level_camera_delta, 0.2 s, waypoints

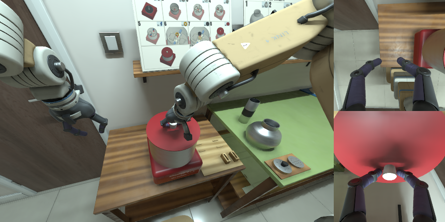R 28 331 333, -13 87 48, -97 -1 -25, 33, tips 0 -25 146, 0 25 146. L -254 290 255, -8 97 23, 96 2 27, 35, tips 0 26 146, 0 -26 147. Base. Head -14 38. Camera 615, 0 62 79, 100 0 0

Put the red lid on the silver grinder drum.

R500500500500500500513t500493500i500507500 L500500500500500500501i500500500 E500500
